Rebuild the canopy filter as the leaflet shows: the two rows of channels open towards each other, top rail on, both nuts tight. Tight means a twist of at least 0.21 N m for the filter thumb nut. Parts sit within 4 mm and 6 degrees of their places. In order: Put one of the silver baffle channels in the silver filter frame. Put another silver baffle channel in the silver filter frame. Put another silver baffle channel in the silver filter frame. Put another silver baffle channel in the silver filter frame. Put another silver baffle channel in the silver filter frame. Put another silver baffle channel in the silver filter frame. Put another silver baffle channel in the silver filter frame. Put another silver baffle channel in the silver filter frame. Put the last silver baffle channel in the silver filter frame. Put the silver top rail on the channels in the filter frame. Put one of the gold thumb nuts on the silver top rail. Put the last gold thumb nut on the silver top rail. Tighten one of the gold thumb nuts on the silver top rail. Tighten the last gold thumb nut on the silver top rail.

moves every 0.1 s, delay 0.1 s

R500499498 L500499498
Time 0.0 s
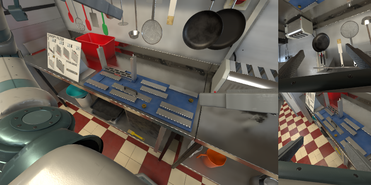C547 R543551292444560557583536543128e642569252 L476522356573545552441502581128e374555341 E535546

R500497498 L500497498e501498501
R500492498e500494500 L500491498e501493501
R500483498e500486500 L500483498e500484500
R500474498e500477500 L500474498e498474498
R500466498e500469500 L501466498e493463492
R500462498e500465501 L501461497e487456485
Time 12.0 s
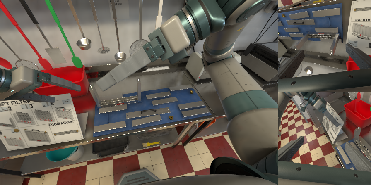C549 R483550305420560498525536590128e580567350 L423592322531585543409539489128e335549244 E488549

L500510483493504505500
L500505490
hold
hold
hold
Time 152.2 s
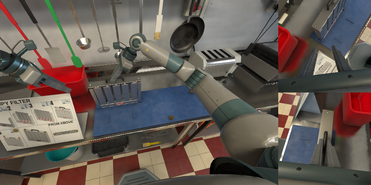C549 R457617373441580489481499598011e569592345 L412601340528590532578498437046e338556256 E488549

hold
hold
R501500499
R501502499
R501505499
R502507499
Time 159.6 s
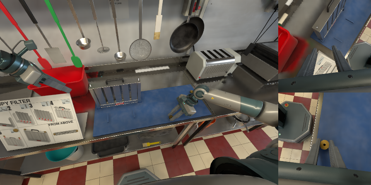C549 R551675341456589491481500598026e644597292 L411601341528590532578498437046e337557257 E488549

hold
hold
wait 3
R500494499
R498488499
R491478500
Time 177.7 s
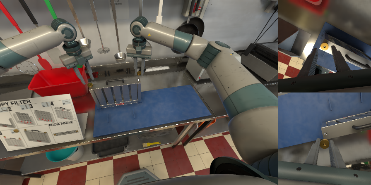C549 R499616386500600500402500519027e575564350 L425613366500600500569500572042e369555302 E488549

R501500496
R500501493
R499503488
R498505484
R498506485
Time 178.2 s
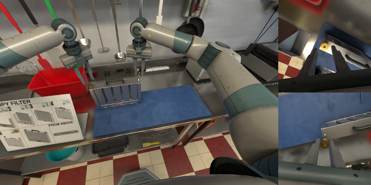C549 R499617385500600501402500519027e575564350 L425613366500600500569500572042e369555302 E488549

R499506488
R500507492
R500508495
R500508498
R500506499
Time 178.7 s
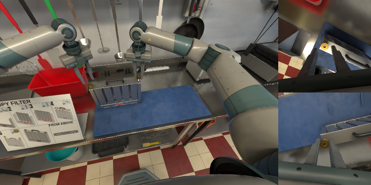C549 R498620381500600500402500519027e576567350 L425613366500600500569500572042e369555302 E488549

hold
hold
R501500498
hold
hold
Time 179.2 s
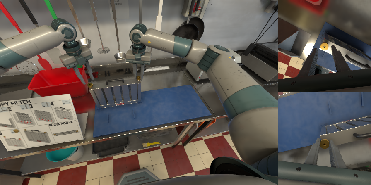C549 R498622381500600500402500519027e576568350 L425613366500600500569500572042e369555302 E488549

hold
R501500499 L500502499
R501501499 L500506499
R501503499 L499513499
R501504499 L499519499
L499523499
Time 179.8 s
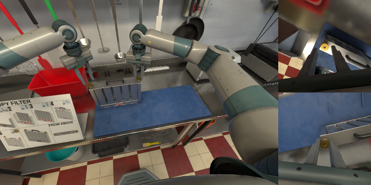C549 R498622381500600500402500519027e577568350 L425614366500600500569500572042e369556302 E488549

L499524500
L500519500
L500512500
hold
hold
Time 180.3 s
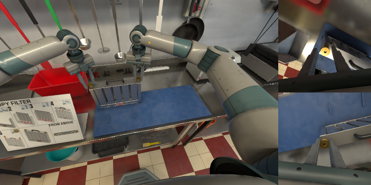C549 R498623381500600500402500519027e577568350 L425623367500600500569500572042e369561302 E488549

hold
L501500499500500500460
L501500499500500500460
L500499498500500501474
hold
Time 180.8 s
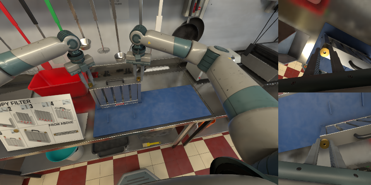C549 R498623381500600500402500519027e576568350 L425623367500600500569500572026e369561302 E488549

hold
hold
R501500499500507499500 L500499498500507500500
R501500499500520499500 L500499498500520500500
R501500499500537500500 L500499498500537500500e502498502
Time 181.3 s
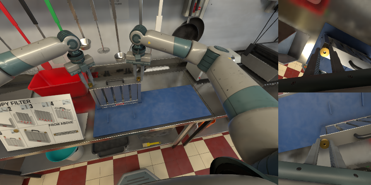C549 R498623381500600500402500520027e576568350 L425623367500600501570500572025e369561302 E488549

R501500499500553500500 L500499498500553500500
R501500499500564500500e498497501 L500499498500564500500
R502500499500570500500 L500499498500571500500
R502500499500573500500e499495501 L499499498500573500500e502497503
R502500499500574500500 L499499498500574501500
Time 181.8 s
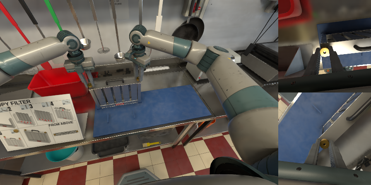C549 R497623381500600500435500576027e576568350 L425623367500600501599499513025e369561302 E488549

R502500499500574500500 L499499498500574501500
R502500499500574500500 L499499498500574501500
R502500498500574500500 L498499498500574501500e502497502
R502500498500574500500e498502500 L498499498500574501500
R502500498500574500500e498496501 L498499498500574501500
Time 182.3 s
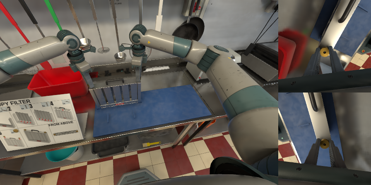C549 R498622381500600500528500596027e576568350 L425623367501600500565500424025e369559302 E488549

R502500498500574500500 L498499498500574501500
R501500498500574500500 L497499499500574500500
R501500498500574500500 L497499499500574500500
R501500498500574500500 L497499499500573500500
R501500498500574500500 L497499499501573500500e502499502
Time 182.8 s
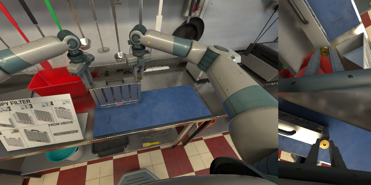C549 R498623381500600500596500528027e576568350 L425623366501600499471499404025e369559302 E488549

R501500498500574500500 L498499499501574500500
R501500498500574500500e501496500 L498499500501574500500
R501500498500574500500e501490501 L498499500501574500500
R501500498500574500500 L498499500501574500500
R501500498500569500500 L498499500501569500500
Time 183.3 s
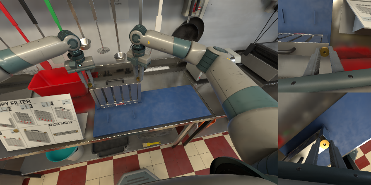C549 R498623381500600500576500435027e576568350 L425623366500600499404500472025e369558302 E488549

R501500498500561500500 L499499500501561500500
R500500498500545500500 L499499500500546500500e501497501
R500500498500528500500 L499499500500528500500
hold
hold
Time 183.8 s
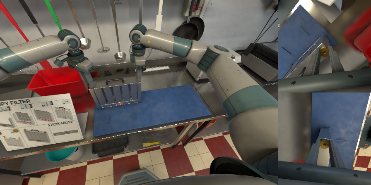C549 R498622381500600500511500401027e576568350 L425622366499600499411500545025e369557303 E488549

hold
hold
hold
R501500498500500500515 L500499500500500500514
R501500498500500500509 L500499500501500500511
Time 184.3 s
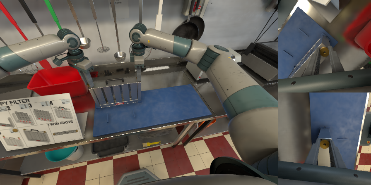C549 R498621381500600500506500400027e576568350 L425622366499600499413500549025e369556302 E488549

hold
hold
R500498499500492500500 L501498499500493500500
R500498499500478500500 L500498498500479500500
R500499499500460500500 L500499499500461500500
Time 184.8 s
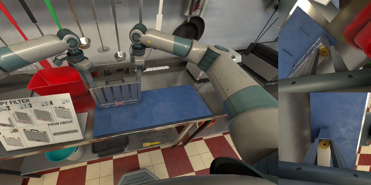C549 R498622381500600500510500400036e576568350 L425622366499600500411499546036e369556302 E488549

R500499499500444500500 L500499499500444500500
R501499499500433500500 L501499499500433500500e502500502
R501499499500428501500 L501499498500427500500
R501499498500425501500 L501499498500425500500
R500499498500424500500 L501498499500424500500
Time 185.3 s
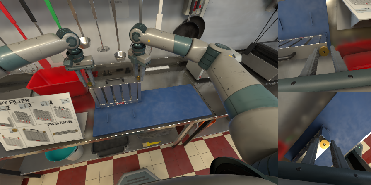C549 R498621381500600500578500437036e576565350 L425621366500600499405500470036e369555302 E488549

R500499498500424500500 L501499499500424500500
R500499499500424500500 L500499499500424500500e501500501
R500499499500424500500 L500500499500424500500
R501499499500423500500 L500499499500423500500
R501499499500423500500 L501499499500423500500
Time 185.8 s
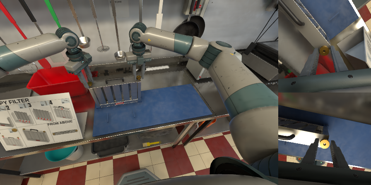C549 R498621381501600500594499534036e577564350 L424621366501600499477500403036e369555302 E488549

R501499499500423500500 L501499499500423500500
R500499499500424500500e499493500 L501499499500424500500e502501503
R500499499500424500500 L501499499500424500500
R500499499500424500500 L500499498500424500500
R501499498500423500500 L500500498500424500500e502500502
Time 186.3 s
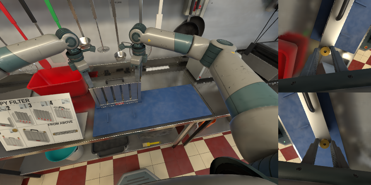C549 R498621381501600500518499598036e577562350 L425621367501600500572500431036e369557302 E488549

R501499499499423500500 L500499498500423500500
R501499499499424500500 L501499499500423500500
R500499499500424500500 L501499499500423500500
R500499499500424500500 L501499499500424500500
R500499498500423500500 L500499499500424500500e503501502
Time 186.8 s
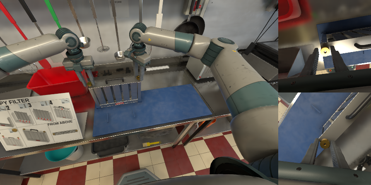C549 R498621381500600500424500565036e577560350 L425621367500600501596500528036e368556302 E488549

R501499498500423500500 L500499498500424500500
R501499498500424500500 L500499499500423500500
R501500498500424500500 L501499499500423500500e502502502
R500499499500428500500 L501499499500428500500
R500498500500436500500 L501499499500437500500
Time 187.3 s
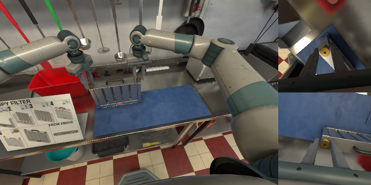C549 R498622381500600500405500468036e578560350 L425623367499600500525500597036e369558302 E488549

R500498500500452500500 L500498499500453500500
R501498499500471500500 L501498498501471500500
R501499498 L501499498
hold
R500499499501499500464 L500499499500499500464
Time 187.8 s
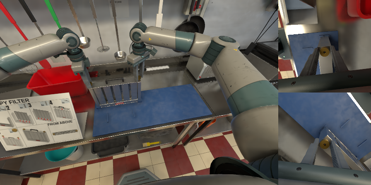C549 R498621381500600500434500425036e578559350 L425621366499600500474500597036e369557302 E488549

hold
hold
hold
R500500499500508500500 L500499499500508500500
R500500499500522500500 L500499499500521500500
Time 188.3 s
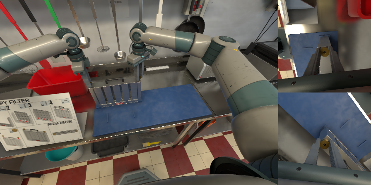C549 R498621381500600500434500425027e577559350 L424621367499600500474500596025e369557302 E488549

R500500499500539500500 L500499499500539500500e502497502
R500499499500556500500 L500499499500556500500
R501499499500567500500 L501499499500567500500
R501499499500573500500 L501499499500573500500
R501499499500575500500 L501499498500575500500e501498501
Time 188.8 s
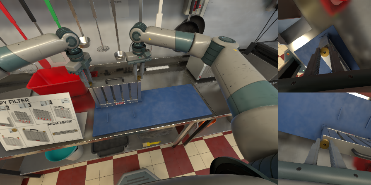C549 R498620381500600500403500477027e577559350 L425621367500600501535500594025e369556302 E488549

R501499499500576500500 L500499498500576500500
R501499499500577500500 L500499498500577500500
R502499499500577500500 L500499498500577500500
R502499499500577500500 L500499498500577500500e502499502
R502499499500577500500e498502500 L499499497500576500500
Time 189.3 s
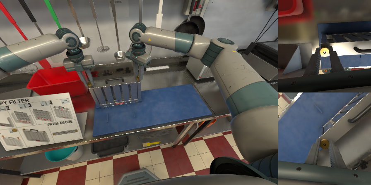C549 R498621381500600500431500572027e577561350 L425621367500600501598499518025e369557302 E488549

R502499499500577500500 L499499497500576501500
R502499499500577500500 L499499497500576501500
R502499499500576500500 L498499498500577501500
R502499499500576500500 L498499498500577501500
R502499498500576500500 L498499498500576501500
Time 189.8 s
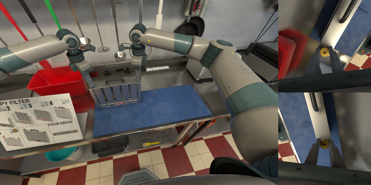C549 R497622381500600500527500596027e577562350 L425622366501600500565500424025e369557302 E488549

R502499498500577500500 L498499498500576501500e502499502
R502499498500577500500e498504500 L497499498500576501500
R502499498500577500500 L497499499500577500500
R502499498499577500500 L497499499500577500500
R502499497499577500500 L497498499500576500500
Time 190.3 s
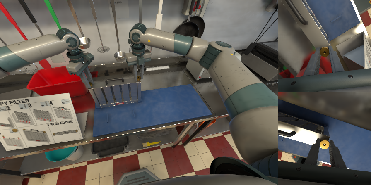C549 R497622381500600500597500526027e576564350 L425622366501600499468499405025e369556302 E488549

R501499497500577500500 L497498499501576500500
R501499497500576500500 L498498500501576500500
R501499497500576500500 L498498500501576500500e502499502
R501499497500576500500 L498498500501576500500
R500499498500572500500 L498498500501572500500
